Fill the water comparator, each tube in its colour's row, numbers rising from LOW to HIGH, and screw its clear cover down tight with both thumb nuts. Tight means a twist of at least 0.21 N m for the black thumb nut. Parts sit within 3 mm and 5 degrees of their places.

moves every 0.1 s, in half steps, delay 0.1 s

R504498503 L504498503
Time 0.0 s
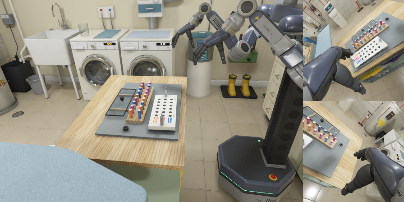C530 R542589564500600500402500519096t515488623i521606624m504606625r487607622l472604602e616592535 L556578462500600500598500481096t515512623i521394624m504394625r487393622l472396602e625573412

R504496501 L504494503
R502486500e500488500 L502486502e500488500
R502474502e500474500 L502474500e500476500
R504462503e500462500 L504462501e500466500
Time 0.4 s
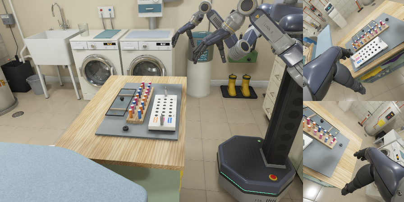C530 R542587563500600501402500519096t515488623i521606624m504606625r487607622l472604602e616590535 L556576462500600500598500481096t515512623i521394624m504394625r487393622l472396602e625571412

R504452503e498456502 L504452503e498458502
R504446501e496450501 L504446503e496452501
R502452502e498456502 L502452502e498456502
R502456502e500458500 L502454500e498458500
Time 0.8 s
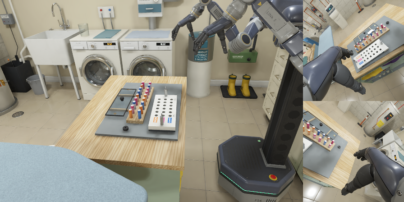C530 R542577564500600500402500519096t515488623i521606624m504606625r487607622l472604602e616581535 L556565462500600500598500481096t515512623i521394624m504394625r487393622l472396602e624562412

R502458502e500458500 L504456501e500458500
R504458501e500458500 L504456503e500460500
R504458501e500460500 L504458503e500460500
R504458501e500460500 L504458503e498462500
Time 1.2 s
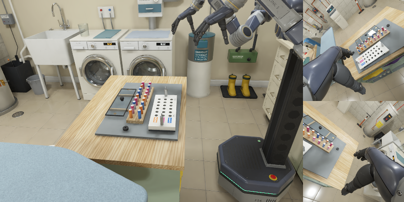C530 R542568564500600501402500519096t515488623i521606624m504606625r487607622l472604602e615571535 L556556462500600500598500481096t515512623i521394624m504394625r487393622l472396602e624552412

R502460502e500460500 L502460500e500462500
R502458502e500460500 L502458502e500460500
R504460503e500460502 L504458503e500460500
R504458503e500458500 L504456503e498460500
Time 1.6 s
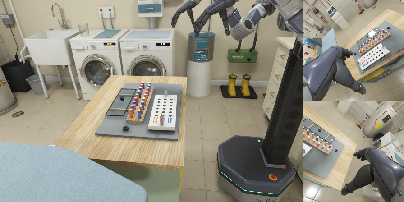C530 R542559563500600501402500519096t515488623i521606624m504606625r487607622l472604602e615562535 L556547462500600500598500481096t515512623i521394624m504394625r487393622l472396602e624543412

R504458503e500460500 L504458501e498462500
R504464501e502464500 L504464501e500466500
R504476501e504474501 L502476502e504474499
L502490502
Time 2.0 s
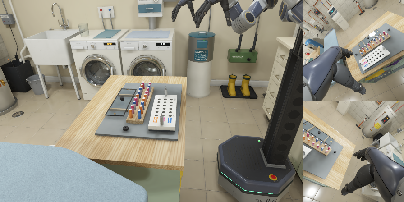C530 R542551564500600501402500519096t515488623i521606624m504606625r487607622l472604602e616554535 L556539462500600500598500481096t515512623i521394624m504394625r487393622l472396602e624535412

R502498502
hold
hold
L504496503
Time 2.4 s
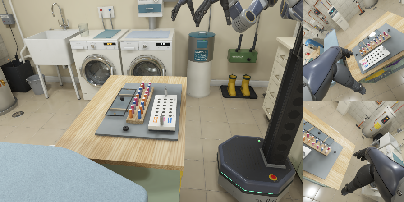C530 R542550564500600501402500519096t515488623i521606624m504606625r487607622l472604602e616552535 L556539462500600500598500481096t515512623i521394624m504394625r487393622l472396602e625533412

hold
B502503500
B505510501
B509517501
B512524501
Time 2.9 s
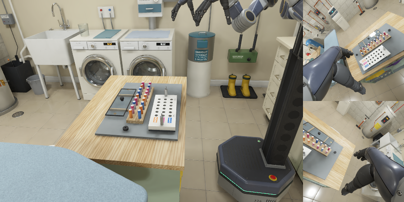C530 R541550563500600500402500519096t515488623i521606624m504606625r487607622l472604602e615552534 L555538461500600500598500481096t515512623i521394624m504394625r487393622l472396602e624533410

B516532501
B519538502
B522543503
B524548503
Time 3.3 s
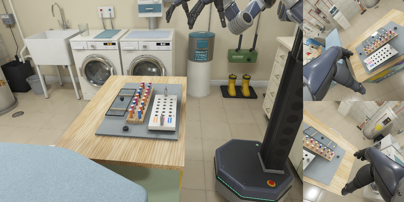C530 R531550550500600500402500518096t515488623i521606624m504606625r487607622l472604602e606552522 L546538449500600500598500482096t515512623i521394624m504394625r487393622l472396602e615533398

R504498501 B527552502
B528555502
B529557503
B530559503
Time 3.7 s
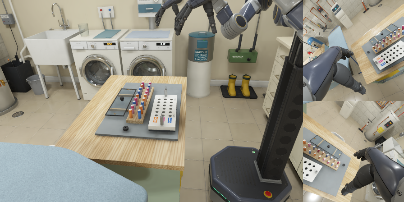C530 R516550528500600500402500517096t515488623i521606624m504606625r487607622l472604602e590552501 L531538427500600500598500482096t515512623i521394624m504394625r487393622l472396602e601533378

B530559503
B530559503
B529557503
B528555503
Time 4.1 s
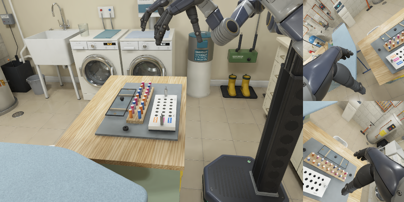C530 R498550503500600501401500516096t515488623i521606624m504606625r487607622l472604602e573552477 L514539403500600500599500483096t515512623i521394624m504394625r487393622l472396602e584533354

B526551503
B524547503
B521542502
B519537502
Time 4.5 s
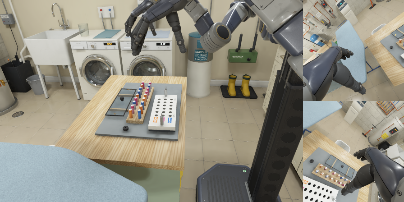C530 R482550481500600501401500516096t515488623i521606624m504606625r487607622l472604602e557552456 L499539381500600500599500484096t515512623i521394624m504394625r487393622l472396602e570533333

B516530502
B512523501
B508516500
B504509500
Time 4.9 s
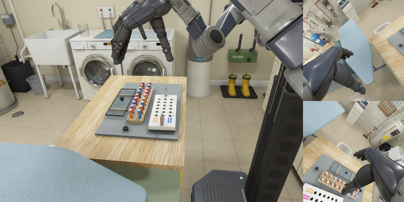C530 R473550468500600501401500515096t515488623i521606624m504606625r487607622l472604602e548552443 L490539367500600500599500485096t515512623i521394624m504394625r487393622l472396602e562533320

hold
hold
hold
hold
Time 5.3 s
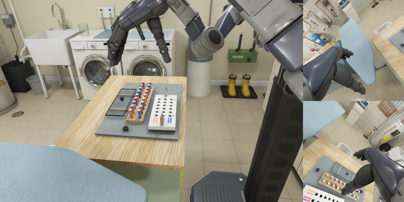C530 R472550467500600501401500515096t515488623i521606624m504606625r487607622l472604602e547552441 L490538366500600500599500485096t515512623i521394624m504394625r487393622l472396602e560533318

hold
hold
hold
hold
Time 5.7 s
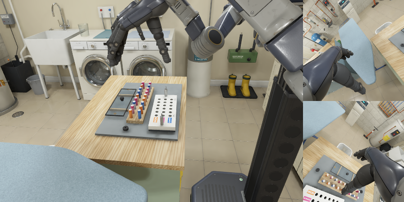C530 R472550466500600501401500515096t515488623i521606624m504606625r487607622l472604602e547552441 L489539366500600500599500485096t515512623i521394624m504394625r487393622l472396602e560533318

hold
hold
E494501
E473505
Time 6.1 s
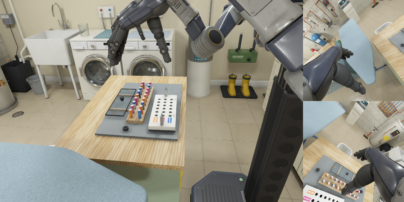C530 R472550467500600501401500515096t515488623i521606624m504606625r487607622l472604602e547552441 L490538366500600500599500485096t515512623i521394624m504394625r487393622l472396602e560533318

E441511
E408518
E382523
E369525
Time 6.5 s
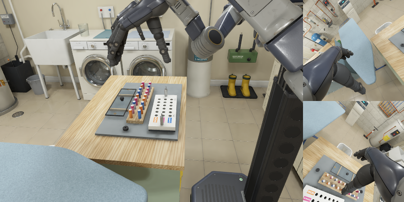C530 R472550467500600501401500515096t515488623i521606624m504606625r487607622l472604602e547552441 L489539366500600500599500485096t515512623i521394624m504394625r487393622l472396602e560533318

E370524
E386521
E416516
hold
